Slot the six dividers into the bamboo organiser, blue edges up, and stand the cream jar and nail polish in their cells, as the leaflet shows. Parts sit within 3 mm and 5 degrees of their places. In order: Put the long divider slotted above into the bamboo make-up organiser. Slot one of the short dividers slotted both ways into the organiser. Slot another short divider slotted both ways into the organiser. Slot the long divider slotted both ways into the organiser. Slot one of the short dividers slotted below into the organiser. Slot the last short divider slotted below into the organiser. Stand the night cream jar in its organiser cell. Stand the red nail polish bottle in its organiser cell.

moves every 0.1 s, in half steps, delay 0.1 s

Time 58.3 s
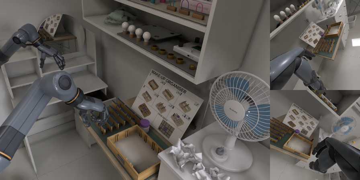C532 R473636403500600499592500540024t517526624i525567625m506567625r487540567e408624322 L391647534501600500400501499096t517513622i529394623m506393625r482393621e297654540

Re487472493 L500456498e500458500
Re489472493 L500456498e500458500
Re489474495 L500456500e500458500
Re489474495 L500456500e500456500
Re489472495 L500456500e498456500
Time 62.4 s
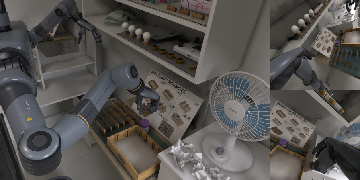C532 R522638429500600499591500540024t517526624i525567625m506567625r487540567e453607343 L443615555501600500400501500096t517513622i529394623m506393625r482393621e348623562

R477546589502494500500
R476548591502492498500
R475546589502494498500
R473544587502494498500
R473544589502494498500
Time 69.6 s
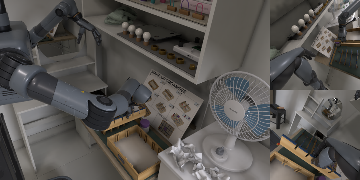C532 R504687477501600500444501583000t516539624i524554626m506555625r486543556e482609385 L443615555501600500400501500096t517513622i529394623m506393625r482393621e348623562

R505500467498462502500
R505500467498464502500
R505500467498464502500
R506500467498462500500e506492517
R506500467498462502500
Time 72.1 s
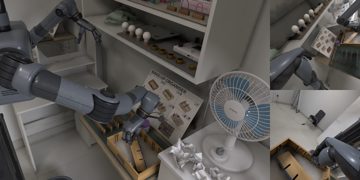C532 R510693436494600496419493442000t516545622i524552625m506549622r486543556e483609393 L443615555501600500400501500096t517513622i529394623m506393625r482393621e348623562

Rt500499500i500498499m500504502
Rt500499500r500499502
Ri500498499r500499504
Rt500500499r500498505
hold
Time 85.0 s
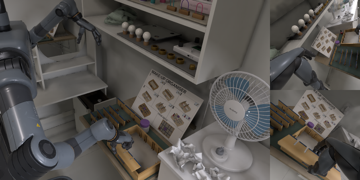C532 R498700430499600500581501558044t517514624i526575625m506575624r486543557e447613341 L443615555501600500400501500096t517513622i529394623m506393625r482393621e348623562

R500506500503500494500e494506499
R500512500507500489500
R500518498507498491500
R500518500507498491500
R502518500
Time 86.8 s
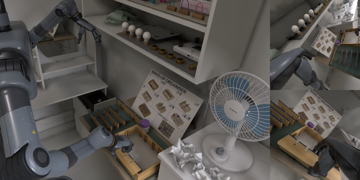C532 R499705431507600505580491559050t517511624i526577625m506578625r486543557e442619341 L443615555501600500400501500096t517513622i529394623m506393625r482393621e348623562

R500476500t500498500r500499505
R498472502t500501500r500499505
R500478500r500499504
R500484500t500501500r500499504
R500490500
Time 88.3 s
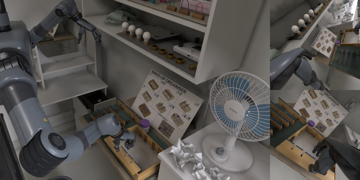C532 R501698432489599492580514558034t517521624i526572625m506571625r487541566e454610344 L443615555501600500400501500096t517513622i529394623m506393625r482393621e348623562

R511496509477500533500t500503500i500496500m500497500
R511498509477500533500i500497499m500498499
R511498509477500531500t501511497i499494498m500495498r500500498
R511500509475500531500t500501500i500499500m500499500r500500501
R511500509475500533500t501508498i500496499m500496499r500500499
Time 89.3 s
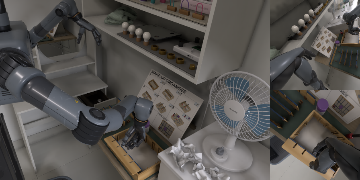C532 R505697435438563454551577538023t517527623i525567625m506567624r487540566e476613374 L443615555501600500400501500096t517513622i529394623m506393625r482393621e348623562

R507500505484500522500
R504500504488500515500
R502500502493500509500
R502500500496498504500
R500500500
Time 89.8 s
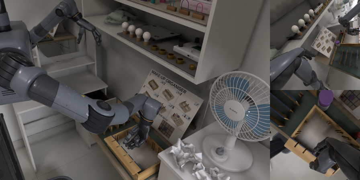C532 R506696436429547448538588528023t517527623i525567625m506567624r487541566e480616389 L443615555501600500400501500096t517513622i529394623m506393625r482393621e348623562

hold
hold
hold
hold
R500510498
R498520496500502498500
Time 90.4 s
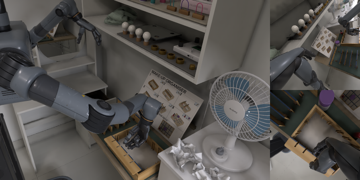C532 R506696436429547447538588528023t517527623i525567625m506567624r487541566e480616389 L443615555501600500400501500096t517513622i529394623m506393625r482393621e348623562

R496526496
R496528496e499506508
R495528494498500498500
R493524493
R489516493
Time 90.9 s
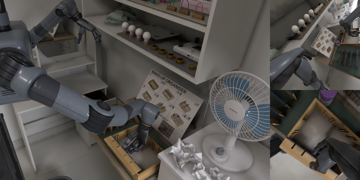C532 R505703434429547447539588527023t517527623i525567625m506567624r487541566e479618391 L443615555501600500400501500096t517513622i529394623m506393625r482393621e348623562

R487510491
R489506491
hold
R498500498
hold
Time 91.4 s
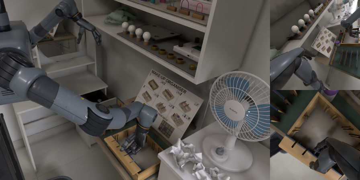C532 R503706433429547447539588527023t517527623i525567625m506567624r487541566e478619389 L443615555501600500400501500096t517513622i529394623m506393625r482393621e348623562

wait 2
Rt500504500i499494499m500496500
Ri499494499
R500498500t500504500i500495500m500496500
Rt500504500i500496500m500496500
Ri500497500m500496500
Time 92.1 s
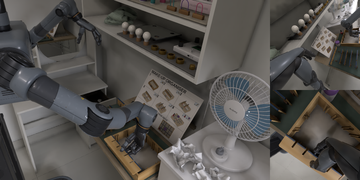C532 R502705433429547447539588527015t517531623i525562624m506563624r487541566e478619388 L443615555501600500400501500096t517513622i529394623m506393625r482393621e348623562

Rt499503500i500495500m500496500
R500500500t499503500m500495500
Rt500504500i500496500m500495500
Rt500504500i500495500m500495500
Rt500504500i500495500m500495500
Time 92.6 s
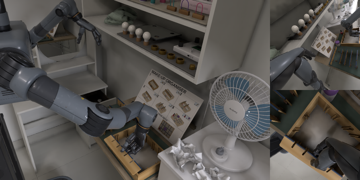C532 R503705433429547447539588527004t517535623i524556625m506556625r487541566e478619389 L443615555501600500400501500096t517513622i529394623m506393625r482393621e348623562

Rt501504499i500498499m500498499
Rt502514495i500495497m500495497r500500498
R500500500t503524490i499491495m500491494r500500497
Rt503525489i499489495m500489494
Ri499488495m500488494r500500497
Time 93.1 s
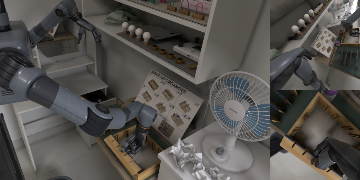C532 R502705433429547447539588527000t517538623i524554624m506554624r487541564e478619389 L443615555501600500400501500096t517513622i529394623m506393625r482393621e348623562

Rr500500497
R502498502
R502496500r500500497
R502494500
R500492500
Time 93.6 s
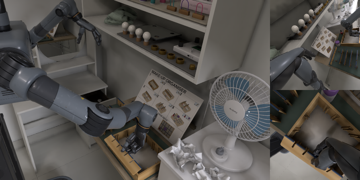C532 R503705433429547447539588527000t516538623i524554624m506554624r487541560e478619388 L443615555501600500400501500096t517513622i529394623m506393625r482393621e348623562

R500492500r500501498
R500494500
R500494500
Rm500489494r500501498
R500498500
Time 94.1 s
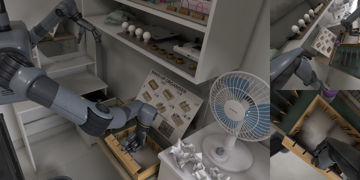C532 R503703433429547447539588527000t516538623i524554624m506554624r487542558e478618388 L443615555501600500400501500096t517513622i529394623m506393625r482393621e348623562

hold
hold
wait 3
R500486500
R500470500
R500448500504500496500
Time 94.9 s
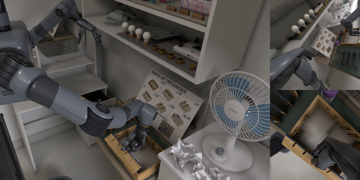C532 R503702433429547447539588527000t516538623i524554624m506554624r486542556e478617387 L443615555501600500400501500096t517513622i529394623m506393625r482393621e348623562

R500436500507500491500
R504446500512500483500
R504466500519500474500
R504480500523500469500
R506490499523500469500e480476442
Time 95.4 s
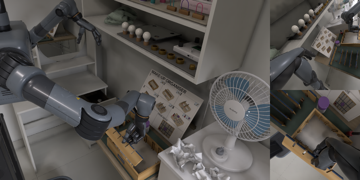C532 R504690433437561453550579535000t516538623i524554624m506554624r486542556e478610374 L443615555501600500400501500096t517513622i529394623m506393625r482393621e348623562

R506494501523502471500
R504496502521502472500
R504496502523500469500
R504498500523500469500
R504498500523500469500
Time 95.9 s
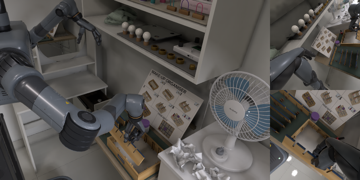C532 R506689434458585469569552550000t516538623i524554624m506554624r486542556e471605360 L443615555501600500400501500096t517513622i529394623m506393625r482393621e348623562

R504498500523500469500
R504498500523502469500
R504498500523502467500
R502500500523500467500
R502502500523500469500
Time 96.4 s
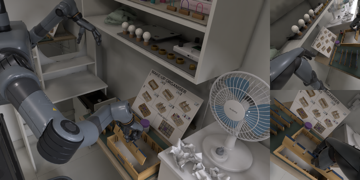C532 R508688435486598489580518557000t516538623i524554624m506554624r486542556e461604349 L443615555501600500400501500096t517513622i529394623m506393625r482393621e348623562

R504508498523500469500
R506512497521500472500
R504518500516500478500
R502520500511502487500e474532497
R502516500505502493500
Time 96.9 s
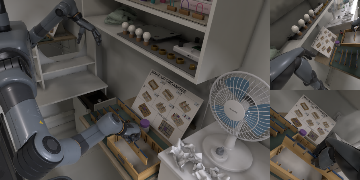C532 R510690436510599507580488558000t516538623i524554624m506554624r486542556e450612342 L443615555501600500400501500096t517513622i529394623m506393625r482393621e348623562

R502510500
hold
hold
hold
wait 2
R498508500498496500500
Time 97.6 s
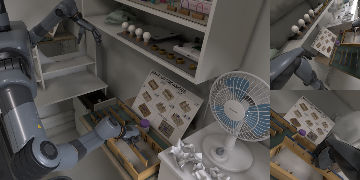C532 R510693436514598510580483557000t516538623i524554624m506554624r486542556e448615343 L443615555501600500400501500096t517513622i529394623m506393625r482393621e348623562

R498518500498492500500
R500524500498492502500
R500526500
R500526500
R500526500
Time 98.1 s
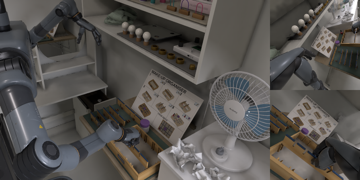C532 R510698436512599510578484561000t516538623i524554624m506554624r486542556e448617344 L443615555501600500400501500096t517513622i529394623m506393625r482393621e348623562

R498526500
R500526498
R500526500
R500526500
R500524500
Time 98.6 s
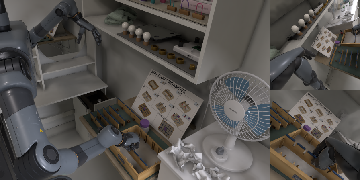C532 R510705436512599510578484561000t516538623i524554624m506554624r486542556e447622346 L443615555501600500400501500096t517513622i529394623m506393625r482393621e348623562

R500520500
R500514498
R500508500
hold
hold
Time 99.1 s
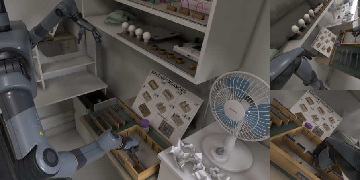C532 R510710436513599510578484561000t516538623i524554624m506554624r486542556e445626347 L443615555501600500400501500096t517513622i529394623m506393625r482393621e348623562

hold
Rt503518493i499491496m500492496
R500502500t501506498i500497499m500497499
Rt500499500i500501500m500501500
Rt500499500i500501500
Rt500499500i500502500m500502500
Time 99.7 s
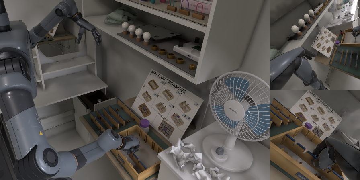C532 R510709436513599510578484561001t517537623i524555624m506554624r486542556e445626347 L443615555501600500400501500096t517513622i529394623m506393625r482393621e348623562

R500498500t500498500i500502500m500502500
R500488500t500495500i501506500m500507500r500499502
R500474500t500490500i501510500m500511500r500499505
R498456502t500492500r500499505
R497442510r500499506e521458486
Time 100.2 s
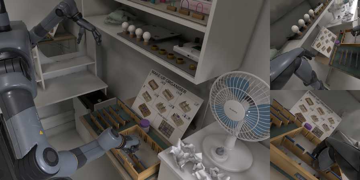C532 R510707436512599510578484561013t516531623i525561624m506561624r487541558e446624347 L443615555501600500400501500096t517513622i529394623m506393625r482393621e348623562

R490444535r500499505e528470501
R483456562498500502500r500499505
R477476583
R474492593498502502500
R473498600498502504500
